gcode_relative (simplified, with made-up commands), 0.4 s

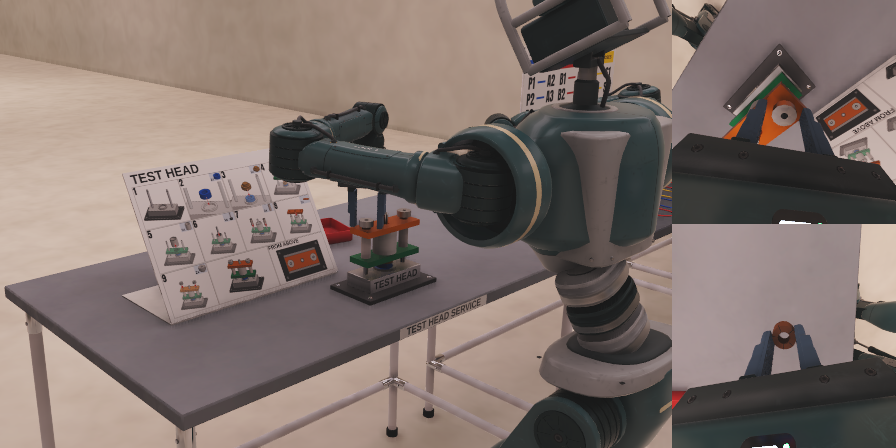R 417 -311 93, 0 -1 -100, -100 0 0, 28. L 456 60 153, 0 0 -100, 84 55 0, 44. Base. Camera -645 1149 628, 71 -64 -30, -67 -74 0

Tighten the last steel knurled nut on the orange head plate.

T1 G91 G1 X28.1 Y2.6 Z0.1 A0.0 B0.0 C-1.4 S0.0
T2 G91 G1 X-4.5 Y10.2 Z30.6 A0.0 B0.0 C3.0 S44.4
